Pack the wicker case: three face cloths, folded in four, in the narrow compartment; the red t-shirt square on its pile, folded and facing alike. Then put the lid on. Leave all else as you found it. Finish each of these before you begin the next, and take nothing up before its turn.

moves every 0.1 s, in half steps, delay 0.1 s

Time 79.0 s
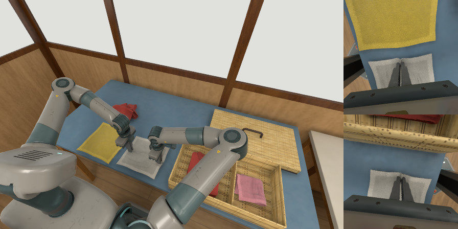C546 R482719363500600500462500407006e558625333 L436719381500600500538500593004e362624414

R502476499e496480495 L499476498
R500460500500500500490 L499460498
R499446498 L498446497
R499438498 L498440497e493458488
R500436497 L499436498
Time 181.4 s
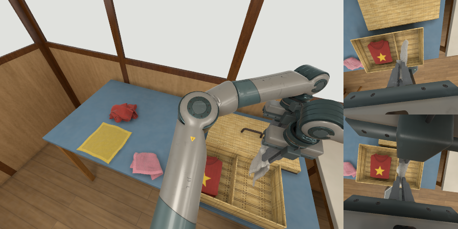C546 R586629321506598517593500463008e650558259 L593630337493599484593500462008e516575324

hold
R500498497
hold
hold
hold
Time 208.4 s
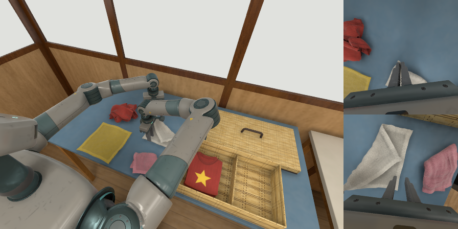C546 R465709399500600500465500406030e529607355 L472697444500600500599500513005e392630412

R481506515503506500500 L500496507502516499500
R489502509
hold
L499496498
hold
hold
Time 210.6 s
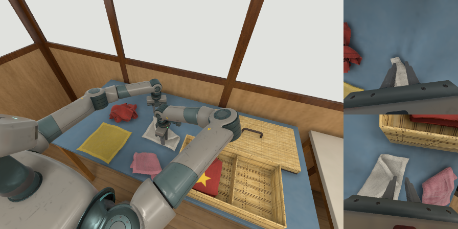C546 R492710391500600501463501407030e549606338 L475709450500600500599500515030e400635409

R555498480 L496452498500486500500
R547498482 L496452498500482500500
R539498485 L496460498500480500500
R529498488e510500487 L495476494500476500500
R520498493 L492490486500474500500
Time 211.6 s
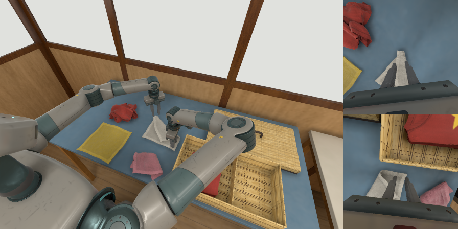C546 R504710388500600501463501407030e556606330 L471703442500600500586500550030e391634412

L464512430499454498500e449520512
L461514426497454500500e449522509
L460514425497454500500e453518508
L461516424498456501500e458522505
L461516424498458501500
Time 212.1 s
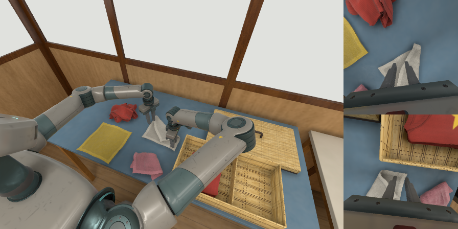C546 R504710388500600501463501407030e556606330 L464706427500600501565499576030e379638415

L462514428498460501500
L467512434498464501500
L472510444500468500500
L477510450500474500500
L481506462500480500500
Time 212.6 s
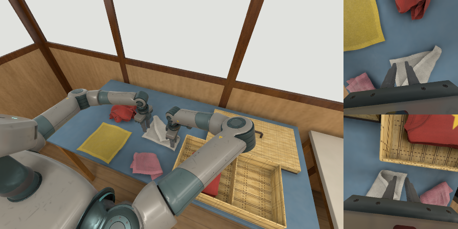C546 R504710388500600501463501407030e556606330 L458709415500600501545499589030e373642415

L485504474498486501500
hold
hold
hold
hold
R499504498 L499504498
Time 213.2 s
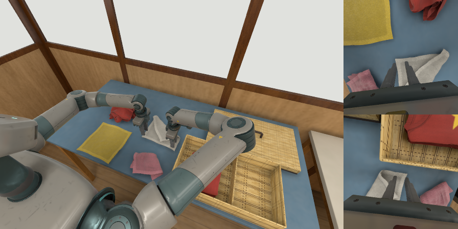C546 R504710388500600501463501407030e556606330 L455710411499600500537500593030e371644415

R499510498 L498510497
R499522498 L498522497
R500528500 L498530497
R500534500 L499536498
R498534501 L499536498
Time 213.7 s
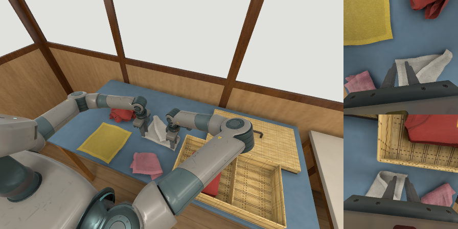C546 R504715388500600501463501407030e555609331 L455714410499600500538500593030e371646414

R498530501 L498530497
R500522500 L498522497
R499512498
L499504498
hold
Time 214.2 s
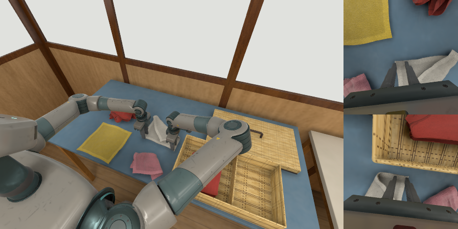C546 R504719388500600501463501407030e555612332 L455719410500600500538500593030e371649413

hold
R500504497499500498495 L499502498499500498494
hold
hold
L497502500500500500500
R499502498500500500496 L497502500500500500496
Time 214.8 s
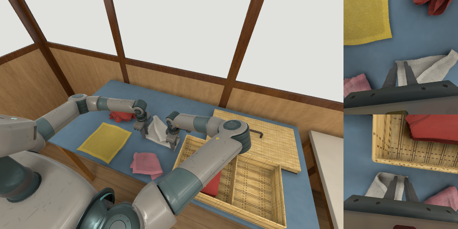C546 R504719388501600501463501407025e555612332 L455719410500600500538500593024e370649413

hold
R499504498498500501495 L498502497500500500495
hold
R499504496
hold
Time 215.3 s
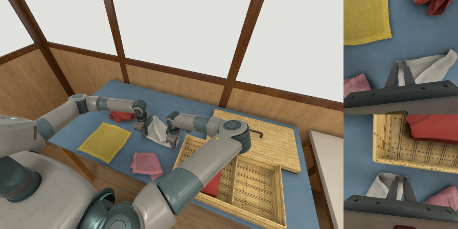C546 R504719388500600500463500407017e555612332 L455719410501600500538499593017e370649413

R499504496500500500495 L499502498498500501496
hold
hold
hold
R499504496500500500494 L499502498500500500493
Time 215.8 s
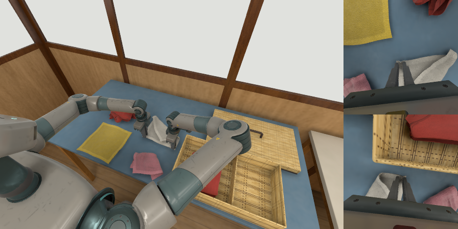C546 R504719388500600501463501407013e555612332 L455719410500600500538500593014e370649413

R499504496500500500494 L499502498500500500493
hold
hold
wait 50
R500498500 L498496501
R502490503 L498488504
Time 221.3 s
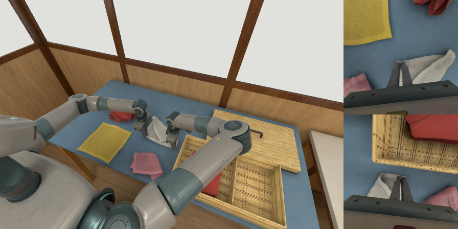C546 R504719388500600501463501407006e555612332 L455719410500600500538500593009e370649413

R503474510e492484509 L500474510
R504458515 L501458514
R503440520 L502442519
R504432525 L501432522500502500495
R505422526 L503424523
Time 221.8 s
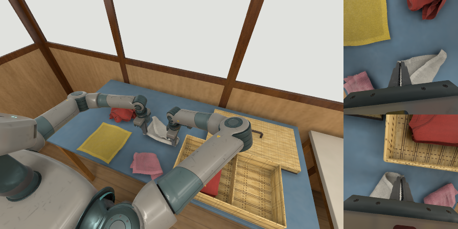C546 R505710392500600501463501407006e555607332 L456710413500600500538500593005e371644414

R505420526499498498500 L501418524
R502416526 L500416523
R503418523e487456503 L500416520
R499420518 L498422517e510452507
R497426512500498500500 L496426511501502502500
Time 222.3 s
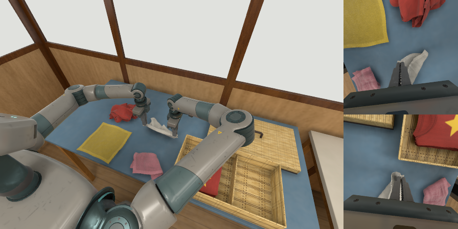C546 R506693398500600501464501407006e553598332 L457693418500600500538500592003e372634416

R492430503 L492430503
R489434496 L489434496
R487434487 L485434487
R483432481 L480432477500502500500
R479430473 L475430471e481440505
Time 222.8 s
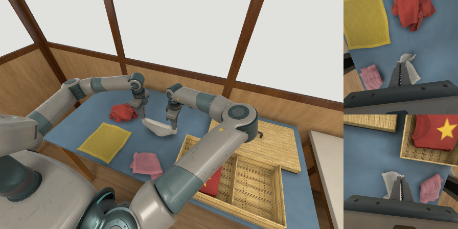C546 R504679397500600501464501407006e552590330 L455679418500600500539500592003e371626417

R476430468500498500500e498480491 L473430465e478432504
R474430462e495460484 L472430464e478436501
R474434462 L471434459e482440499
R475438461 L472438461e480438497
R475444464 L471442462e479438496
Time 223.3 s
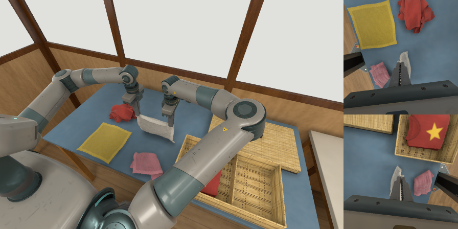C546 R498665390500600501465501406006e552582325 L449665410500600500540500592003e366612417

R477450467 L476450465500502500500
R481458472499498498500 L478458469
R486468478 L485470477
R489478483 L488478484
L493488490498500501500
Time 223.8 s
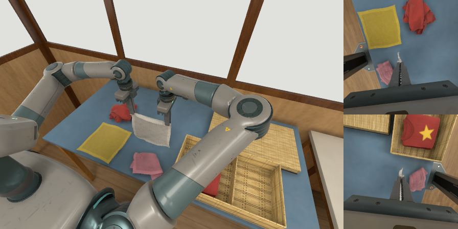C546 R495657385500600501466501406006e552577322 L445657405500600501541499591003e363605417

hold
R498496497
hold
hold
hold
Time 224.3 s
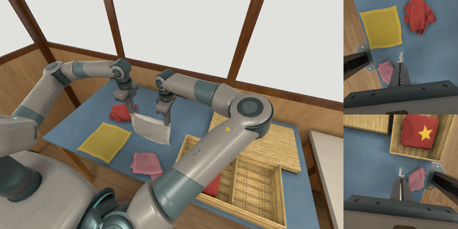C546 R494656384500600500466501406006e551576322 L445656404500600500541500591003e363604417

hold
hold
hold
hold
hold
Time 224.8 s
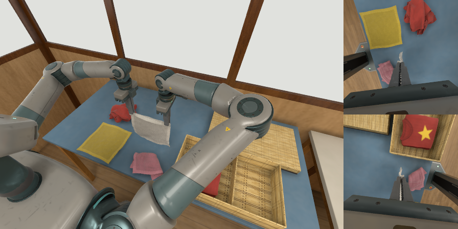C546 R494656384500600500466500406006e551576322 L445656404500600500541500591003e363604417

hold
hold
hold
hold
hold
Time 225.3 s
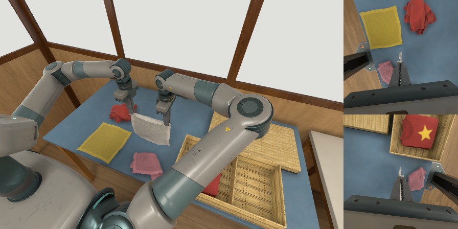C546 R494656384500600500466500406006e551576322 L445656404500600500541500591003e363604417

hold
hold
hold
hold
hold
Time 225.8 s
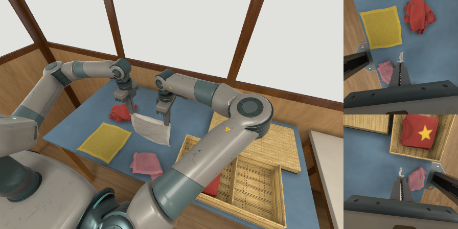C546 R494656384500600500466500406006e551576322 L445656404500600500541500591003e363604417

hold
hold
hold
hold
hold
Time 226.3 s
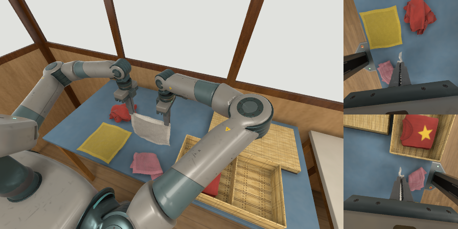C546 R494656384500600500466500406006e551576322 L445656404500600500541500591003e363604417

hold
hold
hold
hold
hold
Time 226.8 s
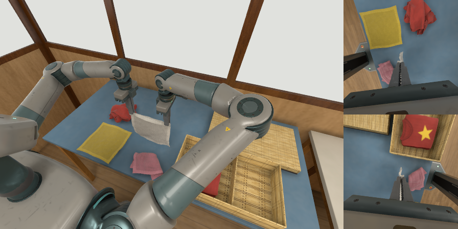C546 R494656384500600500466500406006e551576322 L445656404500600500541500591003e363604417

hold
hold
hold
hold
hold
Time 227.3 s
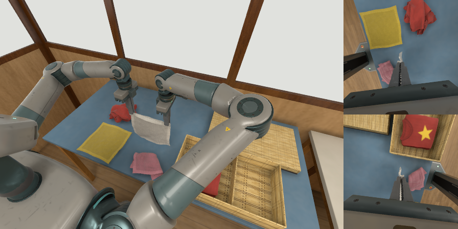C546 R494656384500600500466500406006e551576322 L445656404500600500541500591003e363604417

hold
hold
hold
R497500492 L495500491
R494500482 L492500483
R488502471 L487504470
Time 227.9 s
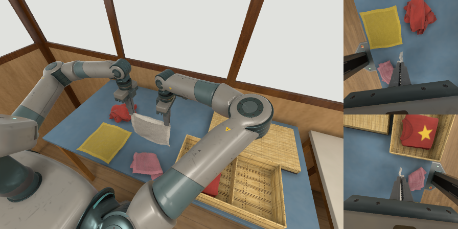C546 R494656384500600500466500406006e551576322 L445656403500600500541500591003e363604417

R485504461 L482504461
R481508456 L480508455
R482510453 L480508455
R485510461 L484512462
R488512471 L488512471
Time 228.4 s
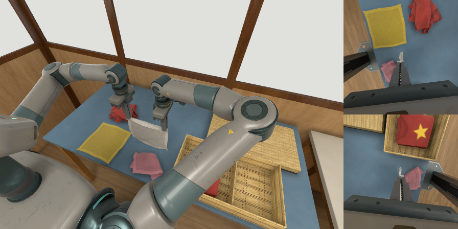C546 R491658375500600501466501406006e553576319 L441658395500600500541500591003e361605417

R495514486 L493516488
R499520498 L497520500
R504524512e500512513 L504524512
R507528520e498516517 L507528520
R510532525500500500500e497520520 L510532525
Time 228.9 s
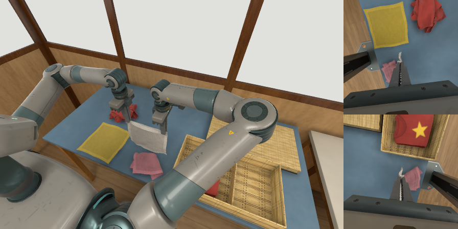C546 R491663375500600500466500406006e553578320 L441662395500600500541500591003e361608417

R511534527e497524520 L509536528
R512536531 L512536531
R513536533 L512536536
R515538536 L514536537
R518538539 L515538539
